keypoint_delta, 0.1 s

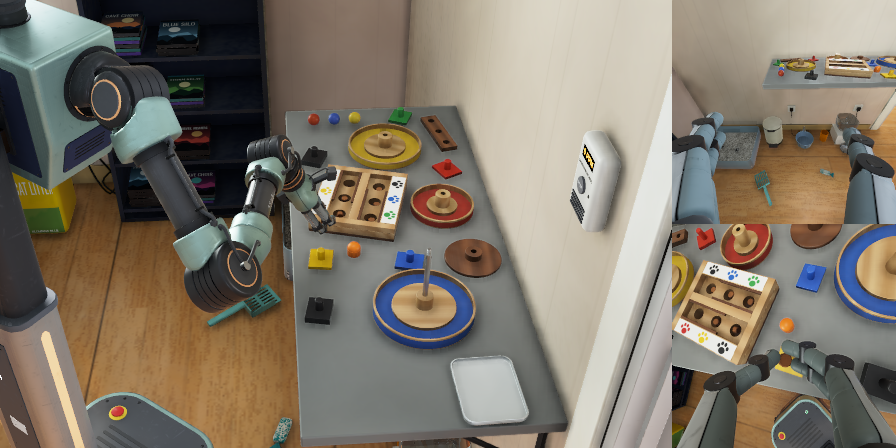R -20 1085 1363, 43 86 28, 25 19 -95, 6, tips 0 -13 145, 12 6 146, -12 15 146. L -553 1074 1848, 94 34 10, 8 8 -99, 126, tips 0 75 145, 12 -74 147, -12 -74 147. Base. Camera 1213, 0 63 78, 100 0 0

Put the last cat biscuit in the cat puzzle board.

R500500498501500496499499505t500502499i500501500m500498499 L500499498500500500500499500 B514510494
